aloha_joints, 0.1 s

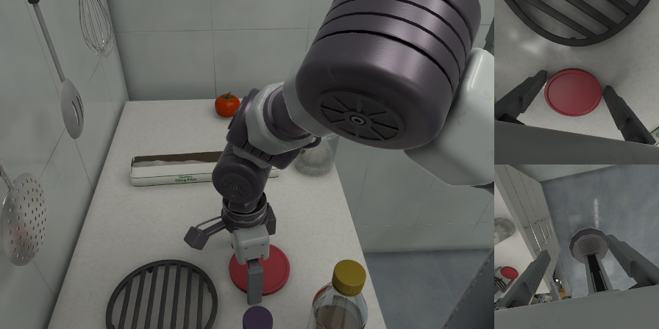R joints 151 -15 -146 72 -21 75 -164, 510 54 275, 0 0 -100, 0 -100 0, 104. L joints -12 131 -35 109 -32 24 30, 305 570 12, 0 0 -100, 99 12 0, 104. Torso joints 562. Camera -95 617 594, 75 -10 -65, -13 -99 0
[-0.207, 2.281, -0.616, 1.905, -0.558, 0.419, 0.524, 1.00, 2.632, -0.254, -2.547, 1.253, -0.369, 1.314, -2.865, 1.00, 0.562]

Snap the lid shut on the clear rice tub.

[-0.205, 2.278, -0.618, 1.909, -0.555, 0.407, 0.526, 0.92, 2.631, -0.256, -2.548, 1.251, -0.369, 1.315, -2.865, 1.00, 0.562]
